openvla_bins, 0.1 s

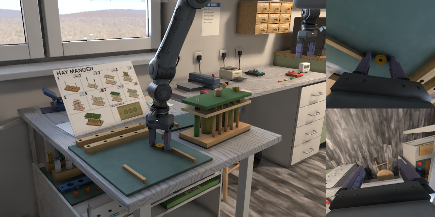R 729 -276 1564, 0 95 30, -81 18 -55, 94. L -12 137 1143, 0 95 30, -88 -14 45, 52. Base. Camera 1253, 0 -95 -30

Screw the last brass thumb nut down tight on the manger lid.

128 128 128 128 128 128 255 128 128 128 128 128 128 64 128 128 128
